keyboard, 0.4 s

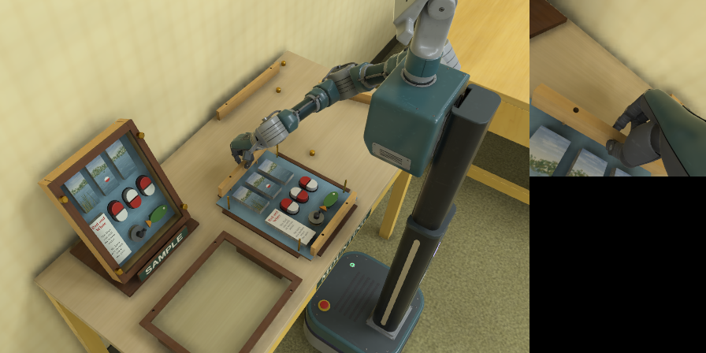R -69 1255 1083, 0 100 0, -81 0 58, 3, tips 15 33 124, 16 57 125, 6 45 63, -10 42 56, -22 41 51. Base. Camera 1326, 0 77 63, 100 0 0

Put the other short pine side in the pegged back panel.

> f8 e1 x2
